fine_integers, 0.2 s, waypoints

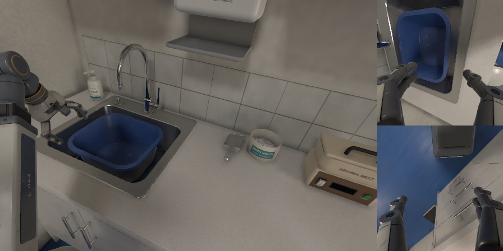R 441 -169 961, 0 0 -100, 0 100 0, 126, tips 0 -75 146, 12 74 147, -12 74 147. L 133 590 1066, 28 27 -92, -66 -64 -39, 90, tips 0 54 145, 12 -53 147, -12 -53 147. Camera 269 -6 1471, 35 73 -59, 92 -37 9
44070,-16947,96052,-1,-31406,8,12610,0,-7488,14559,1151,7362,14675,-1151,7362,14674,13289,59042,106601,-25460,10702,-2254,8996,0,5431,14547,1151,-5260,14664,-1151,-5290,14664

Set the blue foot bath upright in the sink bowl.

done
